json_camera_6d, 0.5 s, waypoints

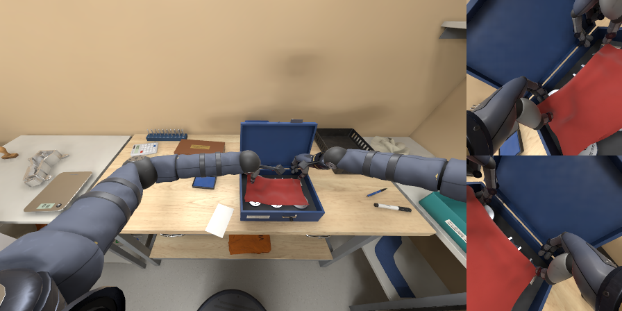R 291 82 707, 0 72 69, -25 -67 70, 24, tips 15 27 124, 24 66 126, 6 67 125, -10 41 63, -21 40 58. L 90 97 688, 0 73 68, -27 66 -70, 27, tips 15 -26 124, 24 -67 125, 6 -69 125, -10 -40 64, -21 -40 58. Base. Head 10 43. Camera 1541, 0 -73 -69
{"right": {"position": [0.291, 0.082, 0.707], "rotation": [-0.968, 0.172, -0.185, -0.253, -0.668, 0.700], "gripper": 0.024, "thumb": [0.015, 0.027, 0.124], "index": [0.024, 0.066, 0.126], "middle": [0.006, 0.067, 0.125], "ring": [-0.010, 0.041, 0.063], "little": [-0.021, 0.040, 0.058]}, "left": {"position": [0.090, 0.097, 0.688], "rotation": [0.964, 0.180, -0.197, -0.267, 0.660, -0.702], "gripper": 0.027, "thumb": [0.015, -0.026, 0.124], "index": [0.024, -0.067, 0.125], "middle": [0.006, -0.069, 0.125], "ring": [-0.010, -0.040, 0.064], "little": [-0.021, -0.040, 0.058]}, "base": [0.000, 0.000, 0.000], "head": [0.171, 0.758]}

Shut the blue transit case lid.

{"right": {"position": [0.284, 0.008, 0.641], "rotation": [-0.984, 0.122, -0.132, -0.180, -0.672, 0.719], "gripper": 0.028, "thumb": [0.015, 0.025, 0.124], "index": [0.023, 0.068, 0.125], "middle": [0.006, 0.068, 0.125], "ring": [-0.010, 0.041, 0.066], "little": [-0.021, 0.039, 0.060]}, "left": {"position": [0.042, 0.075, 0.632], "rotation": [0.964, 0.180, -0.197, -0.267, 0.662, -0.701], "gripper": 0.029, "thumb": [0.015, -0.025, 0.124], "index": [0.023, -0.069, 0.125], "middle": [0.006, -0.069, 0.125], "ring": [-0.010, -0.040, 0.066], "little": [-0.021, -0.039, 0.059]}, "base": [0.000, 0.000, 0.000], "head": [0.170, 0.758]}
